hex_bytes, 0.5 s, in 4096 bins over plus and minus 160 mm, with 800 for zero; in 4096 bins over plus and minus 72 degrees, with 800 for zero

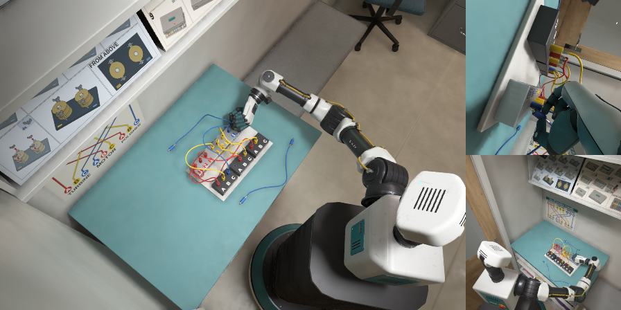R 45 1201 677, -89 41 -18, 20 0 -98, 2, tips 19 34 107, 19 57 108, 7 44 66, -10 42 59, -22 41 53. Base. Camera 1272, 5 91 41, 100 -5 0

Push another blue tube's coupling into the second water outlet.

8588137F6800800800FFF7F08097F78008008008008008008027FC8177FA7FF80D800800800
